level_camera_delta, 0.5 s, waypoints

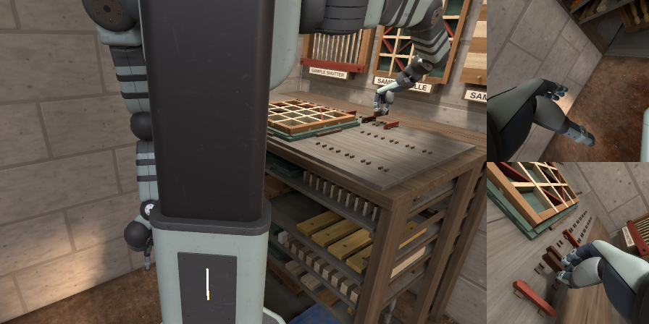R 505 259 1080, -1 100 0, -58 -1 82, 3, tips 12 31 104, 20 46 105, 5 46 105, -8 34 50. L -288 660 757, -3 100 7, 35 8 -93, 81, tips 13 10 103, 18 -89 104, 3 -89 105, -11 -90 102. Base. Camera 1150, 1 40 92, 100 -3 0

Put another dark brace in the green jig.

R407467502498532507497t502519492i498490496m500492496r500500499 L500500500 B500500500
